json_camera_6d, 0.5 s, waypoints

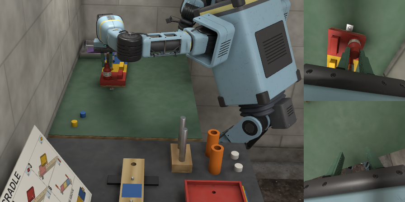R 118 -242 1921, -29 81 51, 15 -49 86, 54. L -211 -172 1851, -3 87 50, -100 -3 -2, 23. Base. Camera 898, 3 -86 -50
{"right": {"position": [0.118, -0.242, 1.921], "rotation": [-0.947, -0.321, -0.021, 0.148, -0.494, 0.857], "gripper": 0.054}, "left": {"position": [-0.211, -0.172, 1.851], "rotation": [0.003, 0.498, -0.867, -1.000, -0.025, -0.017], "gripper": 0.023}, "base": [0.000, 0.000, 0.000]}

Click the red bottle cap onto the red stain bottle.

{"right": {"position": [0.118, -0.242, 1.921], "rotation": [-0.947, -0.321, -0.021, 0.148, -0.494, 0.857], "gripper": 0.054}, "left": {"position": [-0.211, -0.171, 1.852], "rotation": [0.003, 0.498, -0.867, -1.000, -0.025, -0.017], "gripper": 0.038}, "base": [0.000, 0.000, 0.000]}
